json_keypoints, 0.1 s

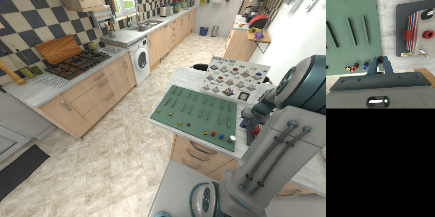R 498 -107 119, -1 0 -100, -4 -100 0, 18. Base. Camera -6 183 670, 59 27 -76, 42 -91 0
{"arm": {"points": [498.7, -107.7, 238.5, 498.8, -88.5, 118.6, 497.4, -126.1, 118.5]}, "base": [0.0, 0.0, 0.000]}

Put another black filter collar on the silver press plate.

{"arm": {"points": [505.3, -164.8, 250.5, 505.5, -151.3, 130.5, 504.4, -178.0, 130.4]}}
